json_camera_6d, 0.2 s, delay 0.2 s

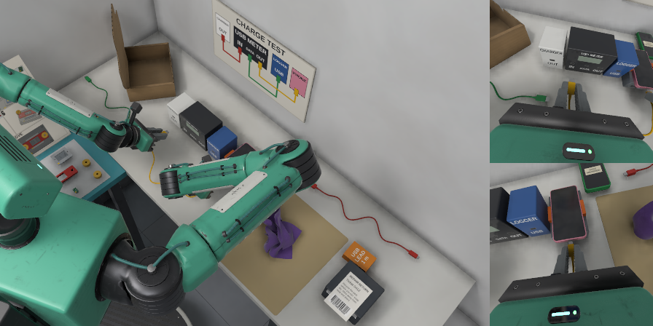R -96 52 1449, 47 -1 88, 70 61 -37, 12. L -269 -93 1494, 53 -8 84, 69 62 -38, 15. Base. Camera 1301, 2 -54 -84
{"right": {"position": [-0.096, 0.052, 1.449], "rotation": [0.533, -0.793, -0.295, 0.704, 0.609, -0.365], "gripper": 0.012}, "left": {"position": [-0.269, -0.093, 1.494], "rotation": [0.488, -0.781, -0.389, 0.690, 0.618, -0.377], "gripper": 0.015}, "base": [0.000, 0.000, 0.000]}

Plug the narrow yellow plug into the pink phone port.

{"right": {"position": [-0.090, 0.047, 1.452], "rotation": [0.532, -0.793, -0.296, 0.705, 0.609, -0.363], "gripper": 0.000}, "left": {"position": [-0.270, -0.093, 1.494], "rotation": [0.488, -0.781, -0.389, 0.690, 0.619, -0.377], "gripper": 0.000}, "base": [0.000, 0.000, 0.000]}
